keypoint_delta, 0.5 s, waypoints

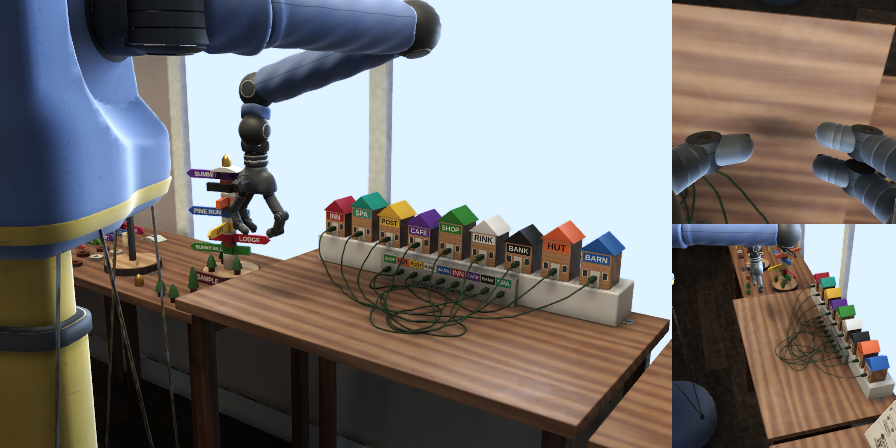R -193 478 1784, 2 100 4, -81 -1 59, 50, tips 0 -37 160, 15 35 162, -15 36 162. Base. Camera 649, 0 25 97, 100 0 0

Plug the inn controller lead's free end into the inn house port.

R457492426497500501505501497t500499501i500500500m500501500 B500500500
